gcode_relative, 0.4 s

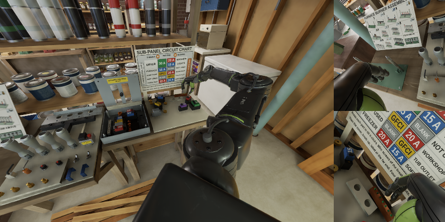R 287 -787 944, 18 -10 -98, 94 -29 20, 50, tips 15 14 124, 24 79 125, 6 79 125, -10 40 66, -21 39 60. L 573 138 1146, 0 0 -100, -100 0 0, 96, tips 15 12 123, 21 -106 124, 4 -106 125, -13 -107 122, -28 -104 102. Base. Head -61 40. Camera 62 -77 1355, 37 -67 -64, -88 -48 0

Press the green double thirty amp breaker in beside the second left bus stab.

T1 G91 G1 X-49.6 Y28.6 Z-0.6 A-3.1 B5.9 C32.6 S38.6
T1 M100 (thumb) 0.6 7.0 -0.7
T1 M100 (index) 0.0 -4.8 -0.3
T1 M100 (middle) -0.1 -2.8 -0.4
T2 G91 G1 X-0.2 Y-0.3 Z0.1
M100 (base) -0.3 0.3 0.0
